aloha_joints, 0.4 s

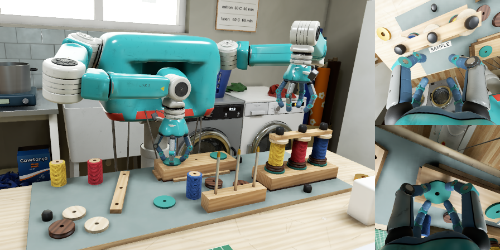R joints 77 31 -78 114 79 -87 32, 335 -53 69, -1 0 -100, 41 91 0, 40, tips 0 -26 122, 28 0 122, 0 28 122, -28 0 122. L joints 71 71 -49 111 -82 103 -7, 421 306 232, 0 0 -100, 45 -89 0, 61, tips 0 37 123, 37 0 123, 0 -37 123, -37 0 123. Torso joints 484. Base. Camera 1123 -358 422, -88 39 -28, 39 92 5
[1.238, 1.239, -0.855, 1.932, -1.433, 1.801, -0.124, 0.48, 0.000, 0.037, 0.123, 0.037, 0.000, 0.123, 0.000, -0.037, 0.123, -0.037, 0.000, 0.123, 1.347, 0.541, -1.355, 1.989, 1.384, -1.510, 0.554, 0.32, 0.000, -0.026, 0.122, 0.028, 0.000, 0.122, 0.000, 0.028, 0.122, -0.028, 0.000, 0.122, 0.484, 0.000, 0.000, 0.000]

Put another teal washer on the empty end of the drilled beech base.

[1.238, 1.239, -0.855, 1.932, -1.433, 1.801, -0.124, 0.49, 0.000, 0.037, 0.123, 0.037, 0.000, 0.123, 0.000, -0.038, 0.123, -0.038, 0.000, 0.124, 1.354, 0.544, -1.347, 1.993, 1.395, -1.516, 0.555, 0.45, 0.000, -0.037, 0.123, 0.037, 0.000, 0.123, 0.000, 0.036, 0.123, -0.037, 0.000, 0.123, 0.484, 0.000, 0.000, 0.000]
